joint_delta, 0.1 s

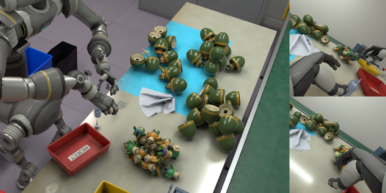R joints 132 60 -112 124 -135 47 -98, 668 -148 880, 8 24 -97, 99 11 11, 33, tips 13 16 105, 20 62 105, 5 62 105, -8 34 55, -18 33 50. L joints 47 45 -52 129 -10 -28 129, 574 -3 831, 17 -95 -26, -98 -18 0, 48, tips 13 -9 104, 20 -69 105, 5 -70 105, -8 -34 55, -18 -33 50. Torso joints 123. Camera 1159 -1114 1959, -25 70 -67, 90 43 11

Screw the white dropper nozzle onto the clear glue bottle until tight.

R516497448529525504418501t500500500i500500500m500501500r500500500l500500501 L491492501489490508499501t500500500i500500500m500500500r500500500l500500500
